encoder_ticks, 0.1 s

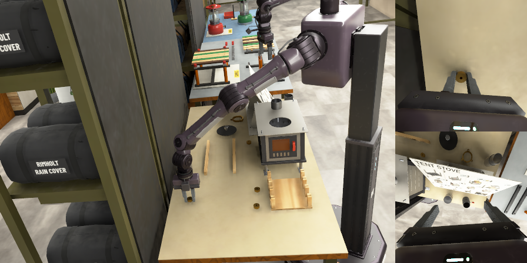R joints 131 49 -133 101 -75 23 87, 491 -299 390, 0 0 -100, 74 -67 0, 110. L joints 60 43 -119 30 -41 26 36, 469 543 14, -1 0 -100, -86 -51 0, 25. Torso joints 842. Base. Camera -421 1506 1061, 55 -68 -48, -81 -57 -14
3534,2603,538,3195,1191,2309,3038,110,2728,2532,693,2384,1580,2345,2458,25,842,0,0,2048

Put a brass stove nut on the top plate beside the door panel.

3533,2602,538,3195,1192,2309,3039,70,2733,2539,696,2397,1576,2338,2457,0,842,0,0,2048
